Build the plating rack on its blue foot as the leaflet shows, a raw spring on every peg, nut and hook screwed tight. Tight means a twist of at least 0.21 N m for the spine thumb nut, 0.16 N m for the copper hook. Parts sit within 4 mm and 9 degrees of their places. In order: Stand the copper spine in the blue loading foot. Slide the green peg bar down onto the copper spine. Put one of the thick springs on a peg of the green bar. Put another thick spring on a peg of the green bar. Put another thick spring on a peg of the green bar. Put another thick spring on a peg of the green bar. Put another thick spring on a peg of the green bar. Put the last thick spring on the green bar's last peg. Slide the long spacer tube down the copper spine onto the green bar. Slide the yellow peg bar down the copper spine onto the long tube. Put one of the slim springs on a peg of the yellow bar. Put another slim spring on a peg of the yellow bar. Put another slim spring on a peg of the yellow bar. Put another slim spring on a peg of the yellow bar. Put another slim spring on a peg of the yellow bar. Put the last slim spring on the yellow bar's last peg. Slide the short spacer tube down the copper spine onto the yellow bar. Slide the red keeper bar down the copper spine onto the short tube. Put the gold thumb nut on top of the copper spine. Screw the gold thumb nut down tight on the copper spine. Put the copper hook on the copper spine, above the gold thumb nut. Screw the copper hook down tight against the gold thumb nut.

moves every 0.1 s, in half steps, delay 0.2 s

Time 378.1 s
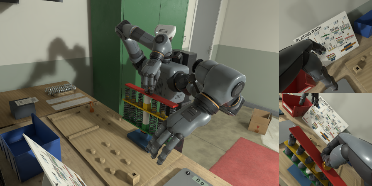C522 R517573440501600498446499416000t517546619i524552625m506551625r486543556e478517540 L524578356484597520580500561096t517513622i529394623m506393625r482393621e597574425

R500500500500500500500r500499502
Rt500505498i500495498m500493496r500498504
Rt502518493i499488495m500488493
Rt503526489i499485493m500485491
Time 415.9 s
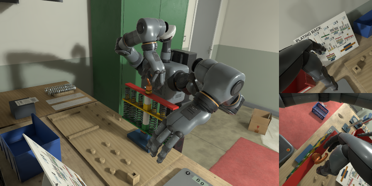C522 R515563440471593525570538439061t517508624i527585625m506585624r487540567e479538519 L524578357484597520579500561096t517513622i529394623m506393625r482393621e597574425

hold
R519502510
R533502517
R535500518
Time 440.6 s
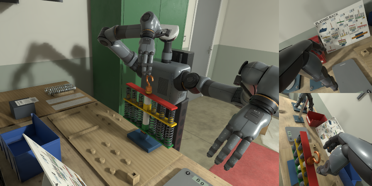C522 R512551446499600499487499401058t517509624i527584625m506583625r487540566e452528534 L563578355480597517566500575096t517513622i529394623m506393625r482393621e621574436

R413512551502512499500
R416512549501510502500
R416512549501510502500
R414512550502510499500
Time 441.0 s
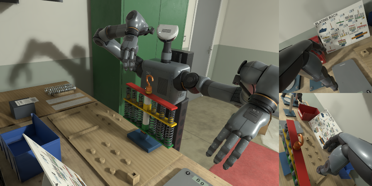C522 R490550457500600499477499403058t517509624i527584625m506584625r487540567e442531548 L562578356480597517566500575096t517513622i529394623m506393625r482393621e621574436

R413512551502510499500e479522576
R416512549500510500500e485520575
R427510545500510500500e491520564
R441508535503508501500e496516549
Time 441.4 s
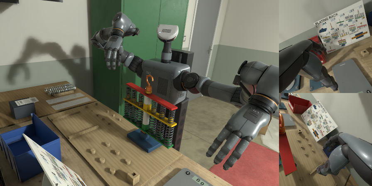C522 R471553468500600499470499405058t517510624i527584625m506584625r487540567e436537565 L562578355480597517566500575096t517513622i529394623m506393625r482393621e621574436

R466504518503504501500
R491500504
hold
hold
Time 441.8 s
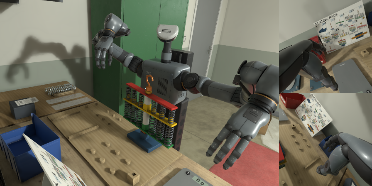C522 R461555474500600500466500406058t517510624i527584625m506584625r487540567e434540576 L562578356480597517566500575096t517513622i529394623m506393625r482393621e621574436

hold
hold
hold
R500500500
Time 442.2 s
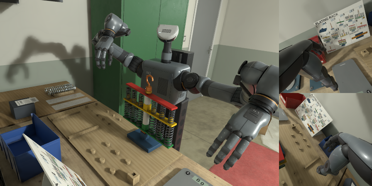C522 R461555474500600500466500406058t517510624i527584625m506584625r487540567e434540576 L562578356480597517566500575096t517513622i529394623m506393625r482393621e621574436

hold
hold
hold
hold
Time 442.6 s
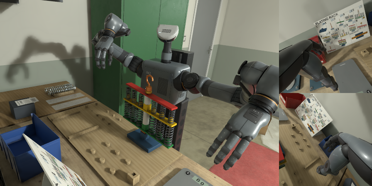C522 R461555474500600500466500406058t517510624i527584625m506584625r487540567e434540576 L562578355480597517566500575096t517513622i529394623m506393625r482393621e621574436

hold
hold
hold
hold
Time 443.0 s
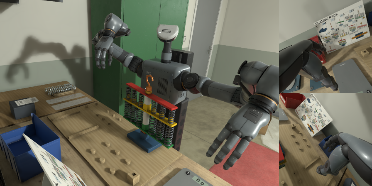C522 R461555474500600500466500406058t517510624i527584625m506584625r487540567e434540576 L562578356480597517566500575096t517513622i529394623m506393625r482393621e621574436

done
